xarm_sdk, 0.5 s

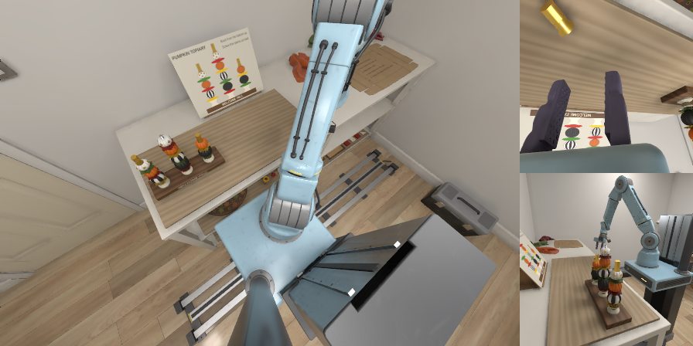R 303 -301 125, 24 22 -95, -63 78 2, 36. Camera -9 148 701, 37 -27 -89, -58 -81 0
arm.set_servo_cartesian([303.4, -300.8, 124.6, 178.9, 18.9, -141.4])
arm.set_gripper_position(426)

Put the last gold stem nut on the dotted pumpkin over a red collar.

arm.set_servo_cartesian([288.6, -353.3, 61.8, 179.9, 22.0, -130.4])
